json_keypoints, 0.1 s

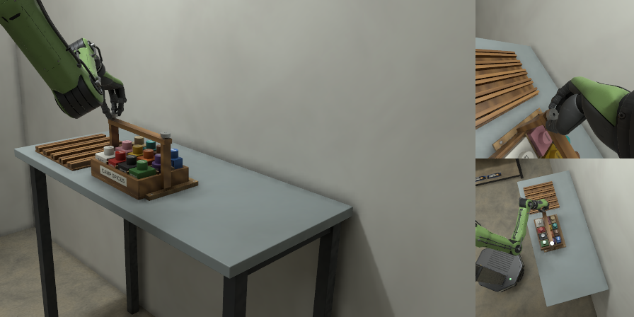R 479 -392 183, -6 -18 -98, 85 -52 4, 22, tips 15 26 124, 24 62 125, 6 64 125, -10 40 66. Base. Camera -1087 -492 557, 93 -18 -32, -17 -98 4
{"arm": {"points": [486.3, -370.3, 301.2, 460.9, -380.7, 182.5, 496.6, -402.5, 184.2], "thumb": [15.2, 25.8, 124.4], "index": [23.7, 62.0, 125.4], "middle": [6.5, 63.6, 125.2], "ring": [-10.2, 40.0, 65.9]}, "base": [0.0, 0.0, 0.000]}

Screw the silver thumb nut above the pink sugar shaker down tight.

{"arm": {"points": [478.1, -392.9, 303.9, 470.8, -384.0, 183.8, 486.0, -403.6, 184.0], "thumb": [16.2, 43.9, 119.4], "index": [22.7, 56.0, 123.4], "middle": [6.5, 58.4, 122.4], "ring": [-10.2, 40.0, 63.2]}, "base": [0.1, 0.0, 0.000]}
